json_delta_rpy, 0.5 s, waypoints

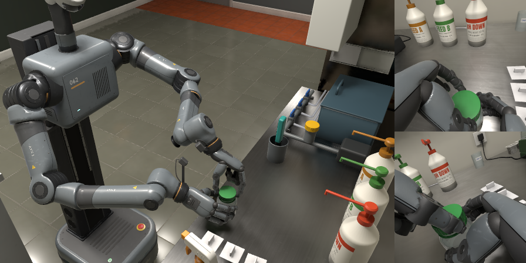R 714 -42 47, 40 76 -51, 88 -47 1, 56, tips 17 11 124, 27 84 125, 6 83 124, -15 79 121. L 719 -30 91, 20 -40 -89, -86 -51 4, 33, tips 18 -8 123, 26 -71 125, 6 -45 63, -14 -43 57. Camera 1034 -713 883, -43 67 -60, 84 54 0

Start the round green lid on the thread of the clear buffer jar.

{"right": {"position": {"x": 0.3, "y": -0.2, "z": 0.0}, "rotation": {"roll": 0.2, "pitch": 0.0, "yaw": 0.1}, "grip": 0.43, "thumb": {"thumb_x": 2.5, "thumb_y": 34.0, "thumb_z": -7.8}, "index": {"index_x": -1.9, "index_y": -19.8, "index_z": -2.9}, "middle": {"middle_x": 0.0, "middle_y": -12.7, "middle_z": -2.6}, "ring": {"ring_x": -0.2, "ring_y": -3.0, "ring_z": -0.7}}, "left": {"position": {"x": 3.6, "y": -2.6, "z": -2.5}, "rotation": {"roll": 0.3, "pitch": 0.5, "yaw": -34.8}, "grip": 0.19, "thumb": {"thumb_x": 1.1, "thumb_y": -17.0, "thumb_z": -1.4}, "index": {"index_x": -0.9, "index_y": 15.2, "index_z": -3.2}, "middle": {"middle_x": 0.0, "middle_y": 0.0, "middle_z": -0.1}, "ring": {"ring_x": 0.1, "ring_y": -0.1, "ring_z": 0.0}}}
